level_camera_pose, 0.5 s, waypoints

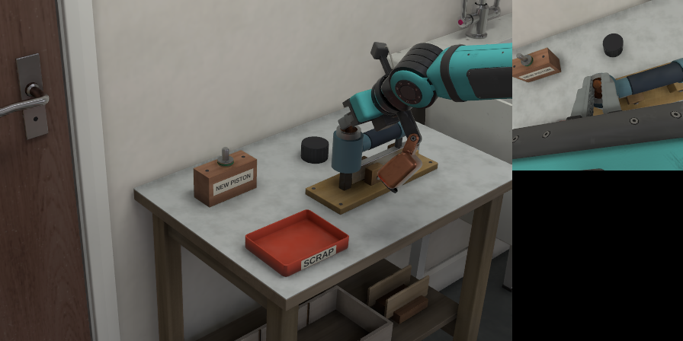R 182 695 1411, -42 67 61, 83 0 56, 12. Camera 854, 1 49 87, 100 -1 0
R545674603458567561583500556012

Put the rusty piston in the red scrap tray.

R545667603458567561583500556000
